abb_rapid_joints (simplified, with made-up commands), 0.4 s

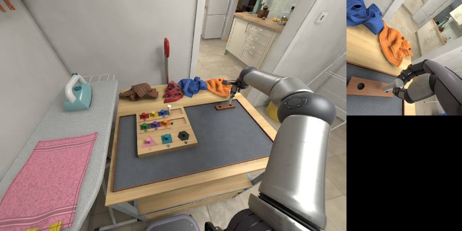R joints 125 43 16 55 -58 -38 30, 620 -473 955, 0 0 -100, 84 -54 0, 15, tips 13 25 104, 20 54 105, 5 51 105, -8 34 51. Torso joints 728. Base. Head -12 47. Camera 130 -20 1401, 67 -15 -73, -21 -98 0
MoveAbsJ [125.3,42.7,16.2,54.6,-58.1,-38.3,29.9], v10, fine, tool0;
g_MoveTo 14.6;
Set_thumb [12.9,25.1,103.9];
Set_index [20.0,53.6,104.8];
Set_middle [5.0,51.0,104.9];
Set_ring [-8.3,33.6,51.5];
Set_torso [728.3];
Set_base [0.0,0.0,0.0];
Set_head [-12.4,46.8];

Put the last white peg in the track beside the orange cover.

MoveAbsJ [142.1,42.9,13.8,83.2,-67.0,-33.2,32.8], v300, fine, tool0;
g_MoveTo 0.6;
Set_thumb [14.0,39.1,99.9];
Set_index [19.1,46.5,102.8];
Set_middle [4.4,44.2,102.0];
Set_ring [-8.2,34.1,48.2];
Set_base [0.0,-0.2,0.0];
